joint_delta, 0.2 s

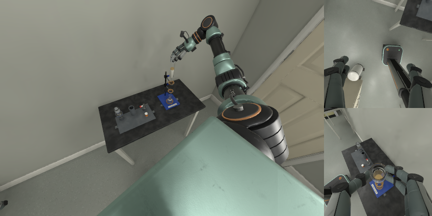R joints 44 57 63 85 -98 30, 580 -529 441, 47 51 -72, 75 -67 1, 31, tips 0 -24 145, 12 24 146, -12 24 147. L joints 14 125 138 -55 76 -51, 314 325 484, 0 0 -100, 0 -100 0, 126, tips 0 75 145, 12 -74 147, -12 -74 147. Torso joints 796. Base. Camera 111 -48 799, 47 -38 -80, -63 -78 0

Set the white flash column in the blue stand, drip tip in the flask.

R478503512505515497485t500513496i500488497m500490497 L500499500499501500500
